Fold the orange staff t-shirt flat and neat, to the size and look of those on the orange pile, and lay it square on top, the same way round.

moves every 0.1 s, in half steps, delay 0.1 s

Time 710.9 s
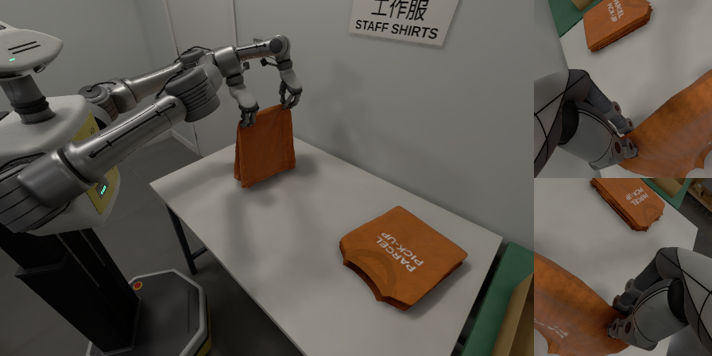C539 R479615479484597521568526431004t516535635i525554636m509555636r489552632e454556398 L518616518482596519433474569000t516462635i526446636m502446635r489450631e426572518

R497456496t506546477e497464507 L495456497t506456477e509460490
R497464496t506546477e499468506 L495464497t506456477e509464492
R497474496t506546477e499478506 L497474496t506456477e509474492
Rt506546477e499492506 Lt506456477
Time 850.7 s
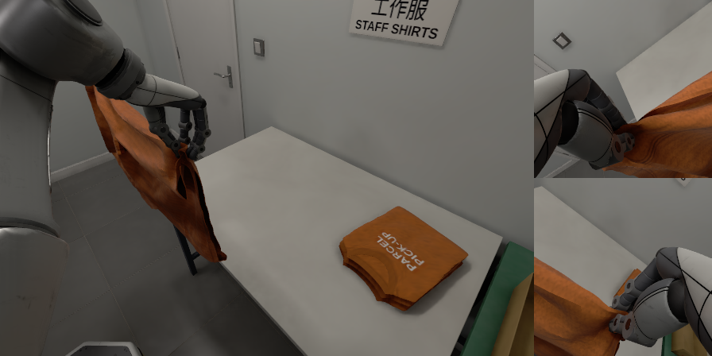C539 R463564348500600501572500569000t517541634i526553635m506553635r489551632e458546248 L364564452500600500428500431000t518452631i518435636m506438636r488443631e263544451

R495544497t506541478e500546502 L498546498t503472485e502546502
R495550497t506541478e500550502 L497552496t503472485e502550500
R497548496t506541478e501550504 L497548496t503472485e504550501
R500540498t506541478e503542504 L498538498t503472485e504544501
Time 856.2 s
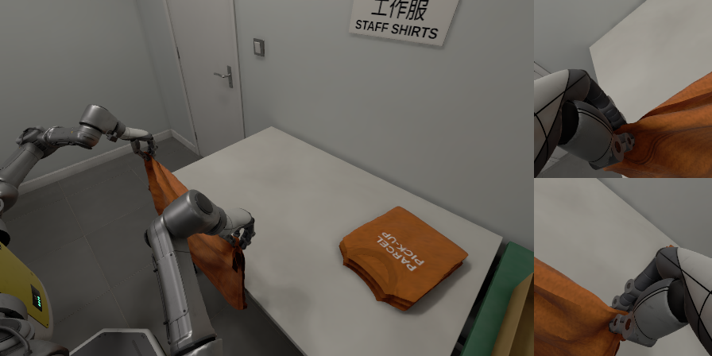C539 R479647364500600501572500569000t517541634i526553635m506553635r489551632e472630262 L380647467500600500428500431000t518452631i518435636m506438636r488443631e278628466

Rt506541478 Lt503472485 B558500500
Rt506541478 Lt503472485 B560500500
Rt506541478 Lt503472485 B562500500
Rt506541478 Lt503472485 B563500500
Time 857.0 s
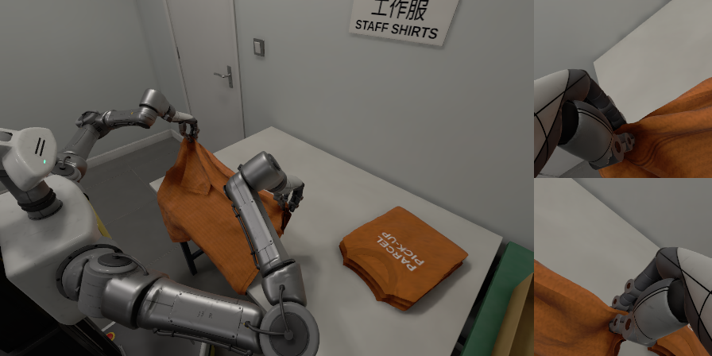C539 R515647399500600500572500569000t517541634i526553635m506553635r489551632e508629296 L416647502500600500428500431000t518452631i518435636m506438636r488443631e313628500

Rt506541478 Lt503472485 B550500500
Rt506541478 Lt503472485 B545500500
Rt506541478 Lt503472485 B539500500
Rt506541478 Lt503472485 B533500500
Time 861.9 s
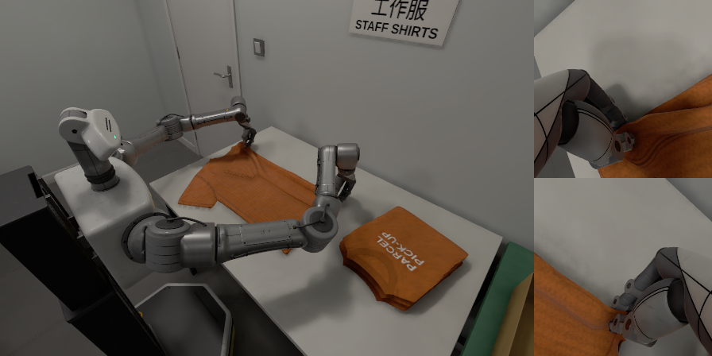C539 R570690450469590470565543563000t517541634i526553635m506553635r489551632e531644368 L468690555470590470435457437000t518452631i520435636m506438636r488444632e384643520

R512506512t506541478 L512506512t503471484
R510506512500500498500t506541478 L510504510t503471484
R508502509t506541478 L508502509t503471484
R503500504t506541478 L505500503t503471483
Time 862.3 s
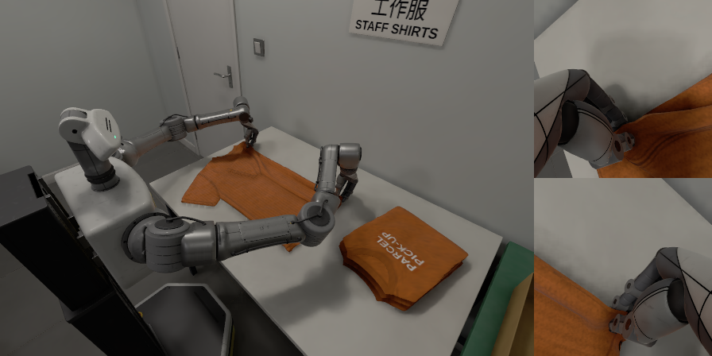C539 R573692453470591470565542563000t517541634i526553635m506553635r489551632e530644373 L471691557470591470435458437000t518452631i520435636m506438636r488444632e388643519

Rt506541478 Lt503471483
Rt506541478 Lt503471484
Rt506541478 Lt503471484
Rt506541478 Lt503471484
Rt506541478 Lt503471484
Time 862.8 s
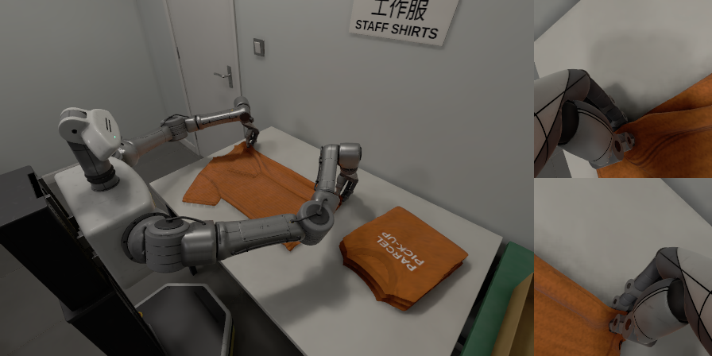C539 R573692453470591470565542563000t517541634i526553635m506553635r489551632e529644374 L471692558470591471435458437000t518452631i520435636m506438636r488444632e389643518

Rt506541478 Lt503471484
Rt506541478 Lt503471483
Rt506541478 Lt503471483
Rt506541478 Lt503471484
Rt506541478 Lt503471484
Rt506541478 Lt503471484
Rt506541478 Lt503471484
Rt506541478 Lt503471484
Rt506541478 Lt503471483
Rt506541478 Lt503471483
Rt506541478 Lt503471484
Rt506541478 Lt503471484
Rt506541478 Lt503471484
Rt506541478 Lt503471484
Rt506541478 Lt503471484
Rt506541478 Lt503471483
Rt506541478 Lt503471483
Rt506541478 Lt503471484
Rt506541478 Lt503471484
Rt506541478 Lt503471484
Rt506541478 Lt503471484
Rt506541478 Lt503471484
Rt506541478 Lt503471484
Rt506541478 Lt503471483
Rt506541478 Lt503471483
Rt506541478 Lt503471484
Rt506541478 Lt503471484
Rt506541478 Lt503471484
Rt506541478 Lt503471484
Rt506541478 Lt503471484
Rt506541478 Lt503471484
Rt506541478 Lt503471483
Rt506541478 Lt503471483
Rt506541478 Lt503471484
Rt506541478 Lt503471484
Rt505539479i492478488m500487493r500501500 Lt503472485i501526489
Rt503526489i496489495m500497497r500508500 Lt501485492i502518492m500505496r500495500
Rt499500498i499510500m501513500r500515501 Lt497508501i503499498m501493499r500484500
Rt497483500i500518500m501521501r500523500 Lt496523503i503488499m501486499r501480499
Rt497479500i499518499m502524500r500515500 Lt496526504i502486500m501486500r501484499
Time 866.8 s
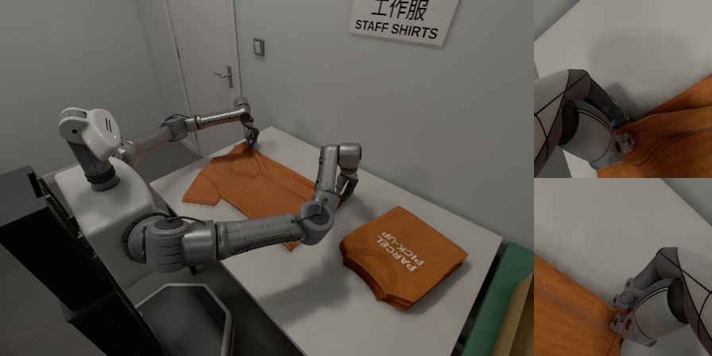C539 R573692453470591470565542563000t517543634i527556636m505556635r488558632e529644374 L471692558470591471435458437001t518453631i523435635m506435636r488438632e389643518

Rt497481501i498519499m501516500r500509499 Lt496521502i502487501
Rt499493500i499510500m501507500r500506499 Lt499507500i501496500m500497500r500497500
Rt500499500i499504500m500501500
Rt500501500m500499500 Lt500498500
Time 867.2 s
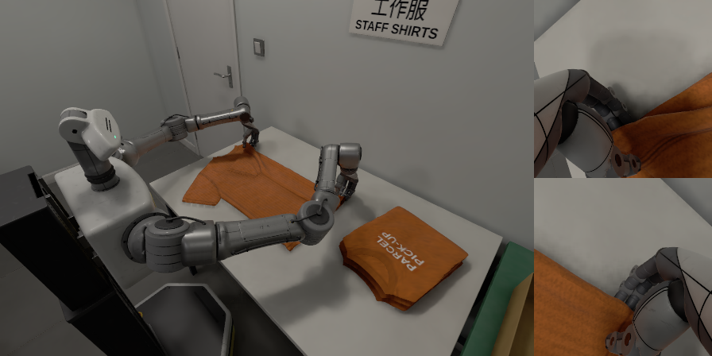C539 R573692453470591470565542563040t514522634i525578635m507579635r488575631e529644374 L471692558470591471435458437040t514478634i525421635m507422635r489422631e389643518

Rt500501500i500499500
hold
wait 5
R500496500 L500496500
R505492505502500500500 L505492507
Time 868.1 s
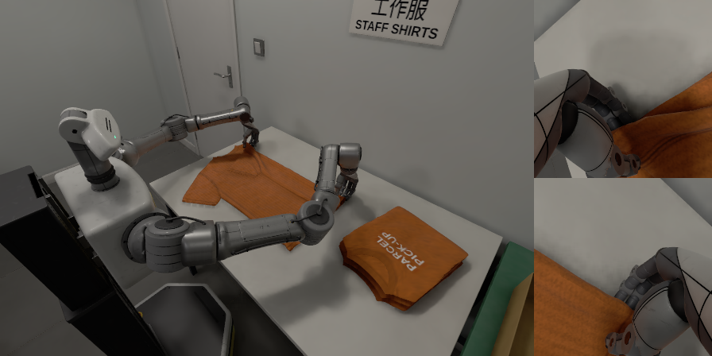C539 R573692453470591470565542563038t514523634i525577635m507578635r488578631e529644374 L471692558470591471435458437038t514476634i525422635m507422635r489422631e389643518

R512488512 L510488512502500498500
R517484515504500497500 L515484516504500497500
R517480517 L515480518504500497500
R516472513503500495500 L515472516504500497500
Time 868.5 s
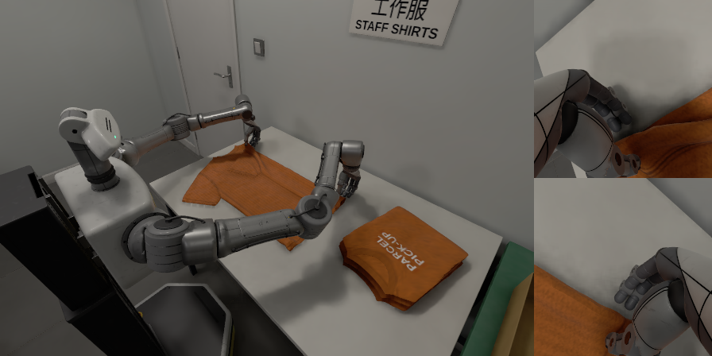C539 R576690456471591472565541564038t514523634i525577635m507578635r488578631e528642378 L474689561471591472434459436038t514476634i525422635m507422635r489422631e393641517

R514466510503500495500 L512468512503500495500
R507460505507500493500 L507460505507500493500
R500452500509500490500 L500452500509500490500
R495440493512500488500e516486461 L495440493512500488500e468484514
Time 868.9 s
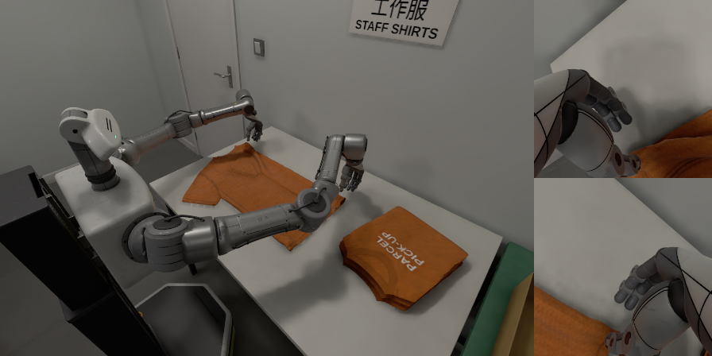C539 R579683459474593475567536565038t514523634i525577635m507578635r488578631e527638381 L477683564474593475433464435038t514476634i525422635m507422635r489422631e396638517

R492428487516500485500 L492430487516500485500e457482520
R487424484517500483500 L491426483517500483500e448486517
R485428482517500483500 L488428480515500481500
R482438481514500487500 L486438476512500486500
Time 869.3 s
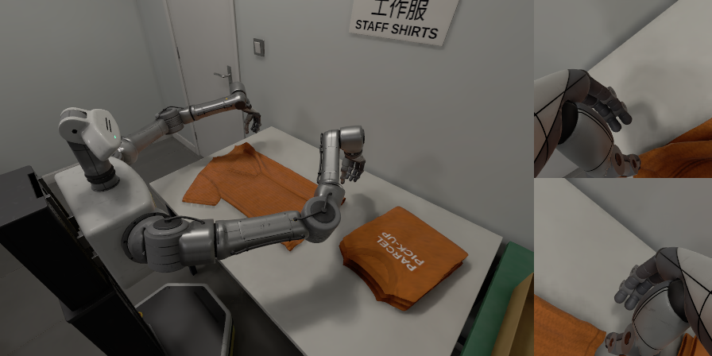C539 R578669457485598485570521568038t514523634i525577635m507578635r488578631e532635370 L476669562485598486430479432038t514476634i525422635m507422635r489422631e386634521

R480450477509500492500 L483448470509500490500
R475454470507500495500 L480454465507500493500
R467456461507500493500 L474456456505500493500
R462460456505500493500 L469458449505500493500
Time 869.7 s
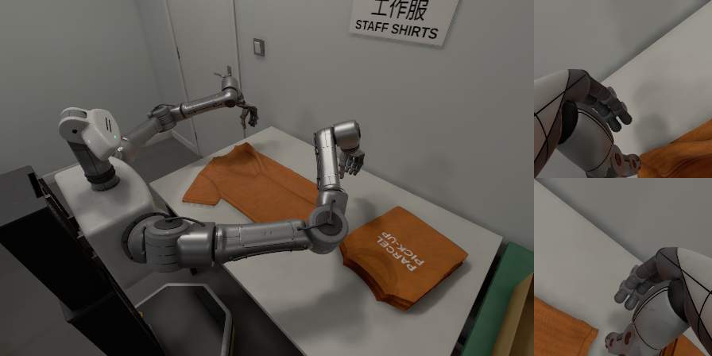C539 R574659452492599492571511569038t514523634i525577635m507578635r488578631e534634359 L473659556492599493429489431038t514476634i525422635m507422635r489422631e376633523

R457462453505500495500 L466462445505500495500
R457468453506500497500 L464470445505500495500
R457476453506500497500 L466476445503500495500
R457482453504500497500 L466480445503500495500e468494503
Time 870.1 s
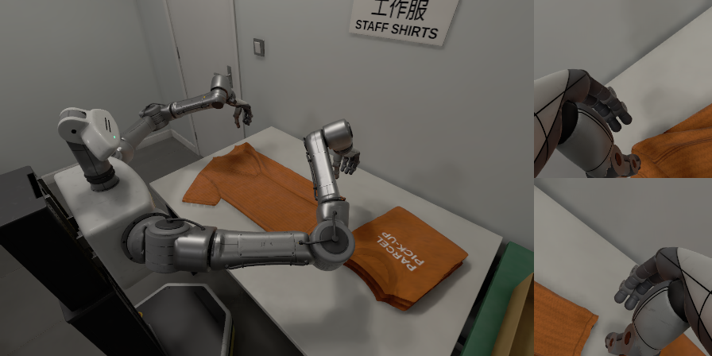C539 R566652443497600497572504570038t514523634i525577635m507578635r488578631e535633346 L467652545497600497429496430038t514476634i525422635m507422635r489422631e367632525

R458484454504500497500 L467484447503500495500e470490503
R462486458504500497500 L469488450e472498501
R468490465502500498500 L473490460502500498500e484502501
R482496479 L484494476e490502500
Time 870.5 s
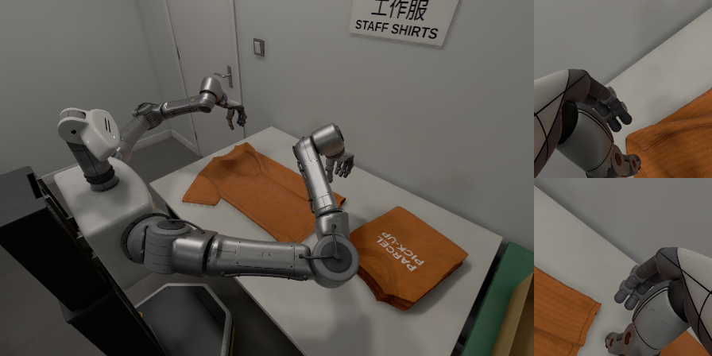C539 R558649434500600500572500570038t514523634i525577635m507578635r488578631e534632335 L460649535500600500429500430038t514476634i525422635m507422635r489422631e359631525

R493498493
hold
hold
hold
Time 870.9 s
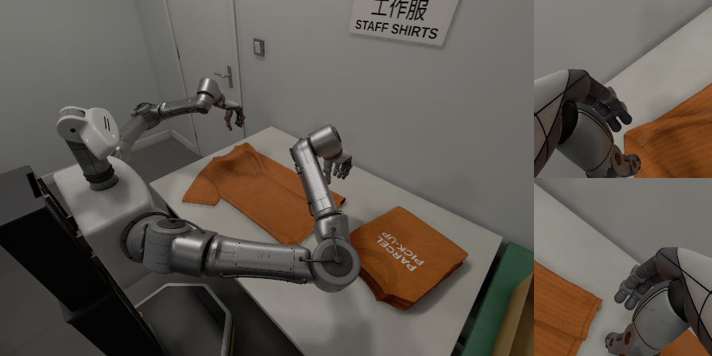C539 R557649433500600500572500570038t514523634i525577635m507578635r488578631e534632332 L459648533500600500429500430038t514476634i525422635m507422635r489422631e358631525

hold
L498498498
hold
L500500498
Re500494502
Re500492498 Le502492500
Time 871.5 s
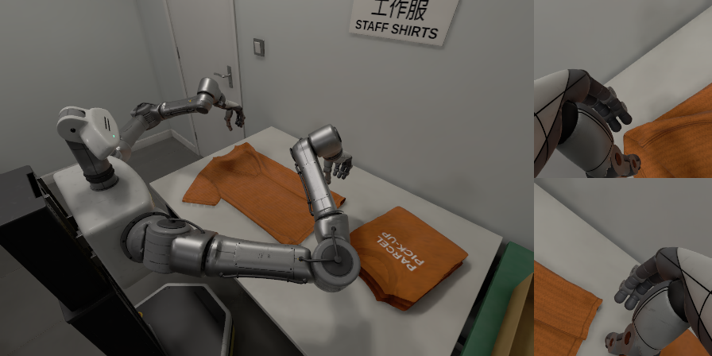C539 R557649433500600500572500570038t514523634i525577635m507578635r488578631e534632332 L460649533500600500429500430038t514476634i525422635m507422635r489422631e358631525

Re500494500 Le498492498
hold
R498500500e500492498 Le498492498
Re499488496 L498502500e498488498
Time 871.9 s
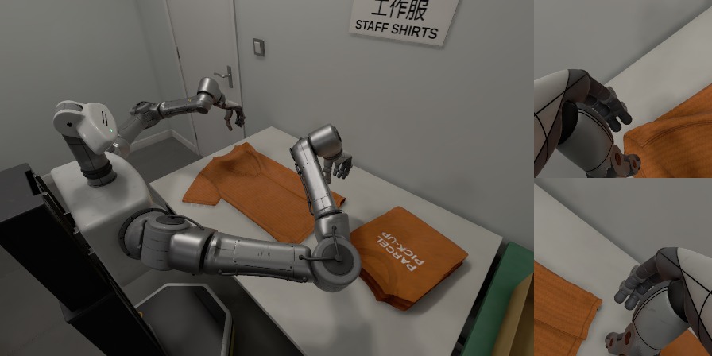C539 R557648433500600500572500570038t514523634i525577635m507578635r488578631e534630331 L459648533500600500428500430038t514476634i525422635m507422635r489422631e357629525

Re497484496 Le498484500
Re497488496 Le498490498
Re497486496 Le498488498
Re497484496 Le498486498
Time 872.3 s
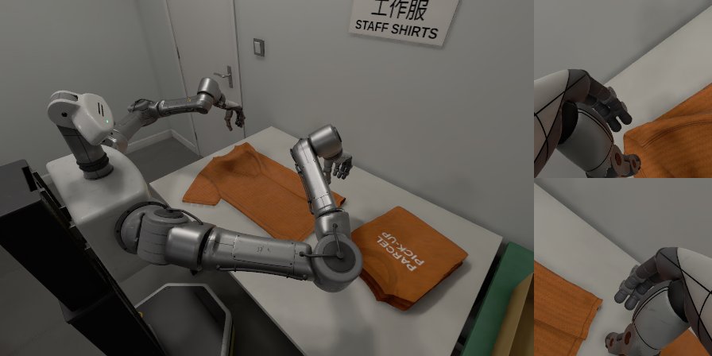C539 R557648433500600500572500570038t514523634i525577635m507578635r488578631e534627330 L460648533500600500428500430038t514476634i525422635m507422635r489422631e356626525

Re497486496 Le498486498
Re498486498 Le497486496
Re495484497 Le497484496
Re495480497 Le497482496
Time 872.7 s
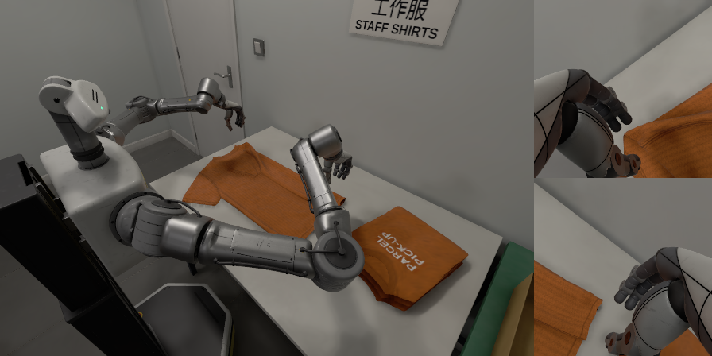C539 R557649433500600500572500570038t514523634i525577635m507578635r488578631e533623329 L460648533500600500429500430038t514476634i525422635m507422635r489422631e355623525

Re495482497 Le497482496
Re496484499 Le497482496
Re496484499 L498500498e499484496
Re496484499 Le499484496
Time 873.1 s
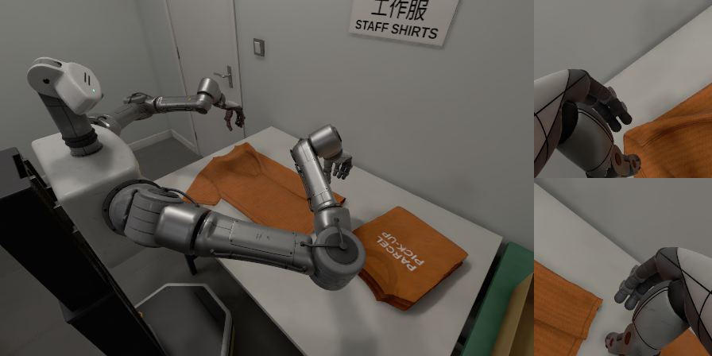C539 R557649433500600500572500570038t514523634i525577635m507578635r488578631e532619328 L459649533500600500429500430038t514476634i525422635m507422635r489422631e354619524

Re496484499 Le499486496
Re496486501 Le499486496
Re494486501 Le501486496
Re494484501 Le501484494
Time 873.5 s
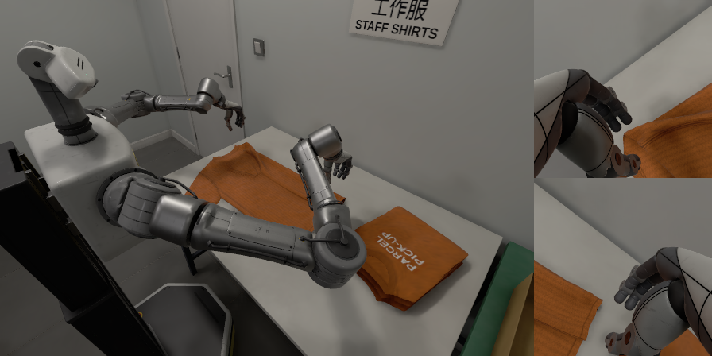C539 R557649433500600500572500570038t514523634i525577635m507578635r488578631e531615327 L459649533500600500428500430038t514476634i525422635m507422635r489422631e353615523

R500498500502500500500e494482501 Le501482494
Re494484501 Le501482494
Re494484501 Le501482494
R498498498e494482503 Le501482494
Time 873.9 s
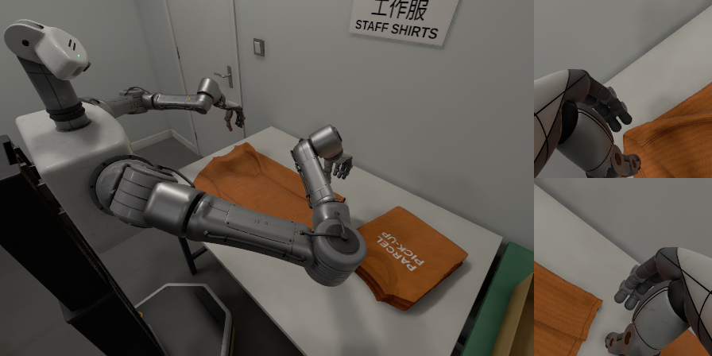C539 R557649433500600500572500570038t514523634i525577635m507578635r488578631e530611326 L460649533500600500429500430038t514476634i525422635m507422635r489422631e352611522

Re494484503 L498498498e501484492
Re492484503 Le501484492
Re492482503 Le503482491
Re492480503 Le503480491
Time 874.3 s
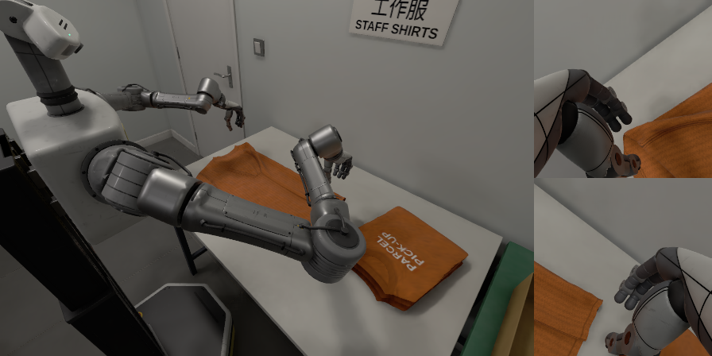C539 R557649433500600500572500570038t514523634i525577635m507578635r488578631e529607326 L459649533500600500429500430038t514476634i525422635m507422635r489422631e352607520

Re493480505 Le503480491
R498498498e493482505 Le503480491
Re493482505 Le503482491
Re493482505 Le503484491
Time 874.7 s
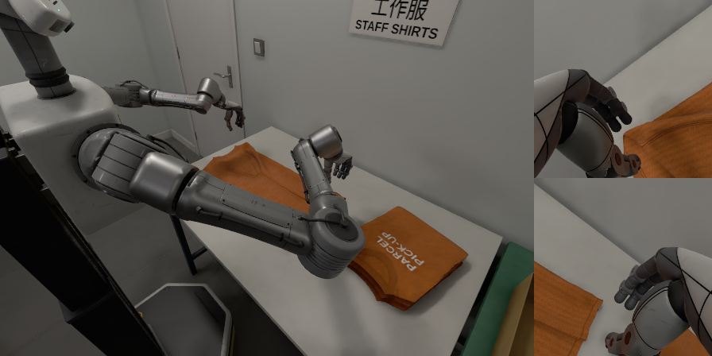C539 R557649433500600500572500570038t514523634i525577635m507578635r488578631e527603326 L459649533500600500429500430038t514476634i525422635m507422635r489422631e351603519

Re493486505 Le503486491
Re495488505 Le503486493
Re495490507 L498496498e503488495
R498496498e497492505 Le503492495
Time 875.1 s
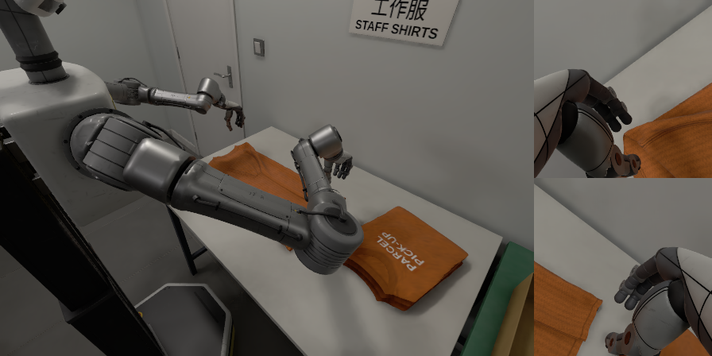C539 R557649433500600500572500570038t514523634i525577635m507578635r488578631e526599326 L459649533500600500429500430038t514476634i525422635m507422635r489422631e351599517

Re497494505 Le505492495
hold
Re499496506 Le506494497
hold
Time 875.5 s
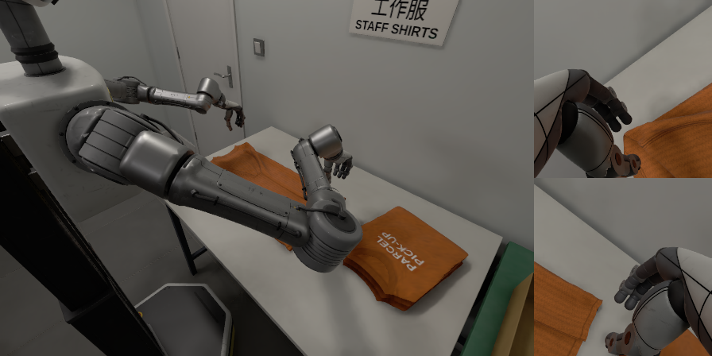C539 R557649433500600500572500570038t514523634i525577635m507578635r488578631e525597326 L459649533500600500429500430038t514476634i525422635m507422635r489422631e351598516

hold
hold
hold
R486500488t500501500i500499500m500498500r500499500 L486504480500498500500
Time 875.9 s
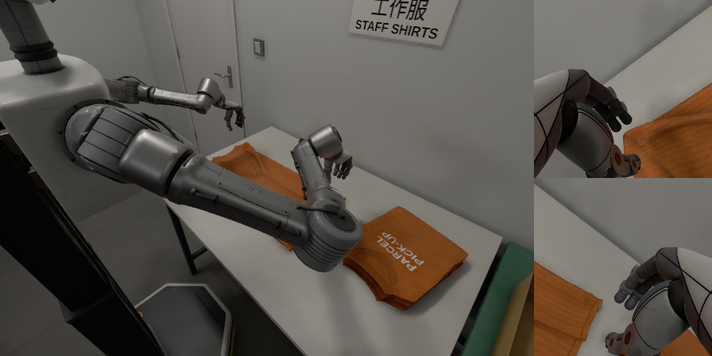C539 R557649433500600500572500570038t514523634i525577635m507578635r488578631e525597326 L459649533500600500429500430038t514476634i525422635m507422635r489422631e351597516

R472506478t500503500m500499500r500498500 L477514461500496500500
R462512470t501515497i500493499m500496499 L469520449500496500500
R460512466t500502500i500499500m500499500 L466522443500494500500
R457516465t500508498i500496499m500497499 L463526437500494500500
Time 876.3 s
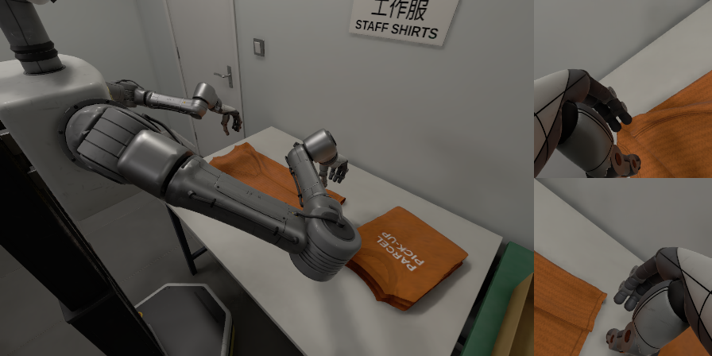C539 R552650428500600500572500570027t515531633i525574635m507575635r488576631e523598322 L455652525500600500430500428038t514476634i525422635m507422635r489422631e348600515

R457518465t499493502i500502501m500501501 L462528433500494500500
R455520463t499495501 L460530432500492500500e480530479
R453522461 L460530430500492500500
R451524460 L457532428500492500500
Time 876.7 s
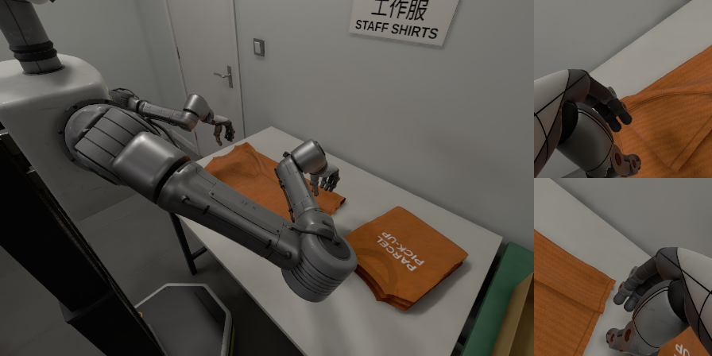C539 R543654421500600501572500570032t515527634i525575635m507575635r488576631e520601315 L448658512501600501434501425038t514476634i525422635m507422635r489422631e343607510

R451526462500500500500 L457534426500492500500
R453528461e480510469 L457534426500490500500
R453530463 L455534427500490500500
R455530465500498500500 L457534428500492502500e484538464
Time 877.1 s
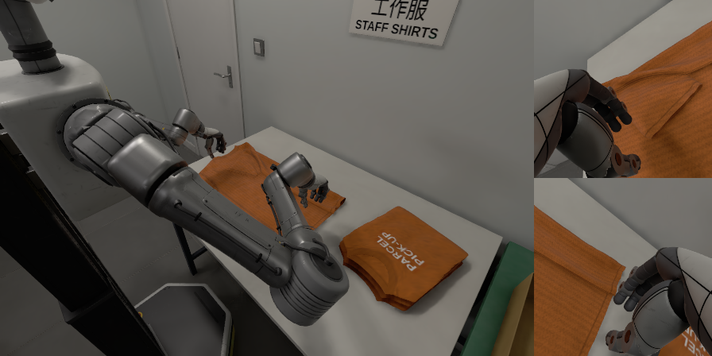C539 R534660413500600501572499570033t514526634i525575636m507575636r488576631e515603307 L439665497501600501439501420038t514476634i525422635m507422635r489422631e338616504

R458530467 L458534432500492502500e486536464
R460530468 L460532434498490500500e485536462
R462532470 L461532438498490500500e485538460
R467532473 L464530441500490500500e487536460
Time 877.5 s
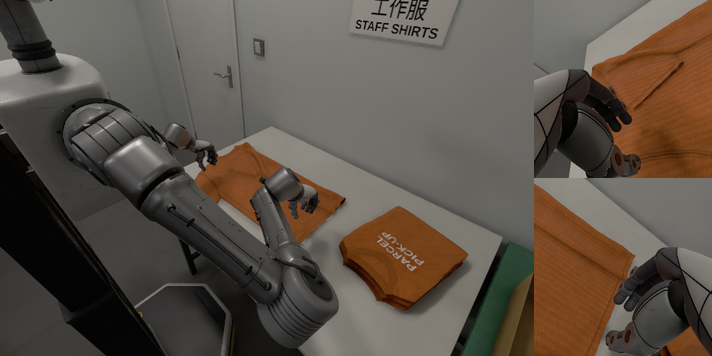C539 R526667407501600501571499570033t514526634i525575636m507575636r488576631e510606300 L431672483501600501445501417038t514476634i525422635m507422635r489422631e334624495

R470532477 L464528445500490500500e487532462
R472532480 L467526449500492500500
R475532482 L470526452500492500500
R479530483500500498500 L473524458500492500500
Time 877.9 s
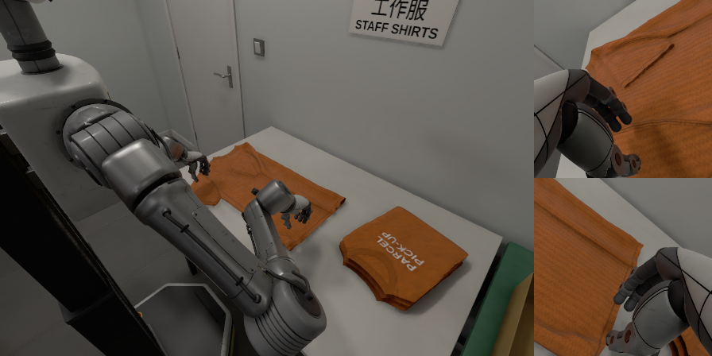C539 R520674402500600501571499570033t514526634i525575636m507575636r488576631e505610296 L424678472501600501450502413038t514476634i525422635m507422635r489422631e331631487

R481530485 L476522464500492500500
R486528488 L476520468500492502500e494516475
R486528492 L479518471500492500500
R491524493 L482516477500496500500
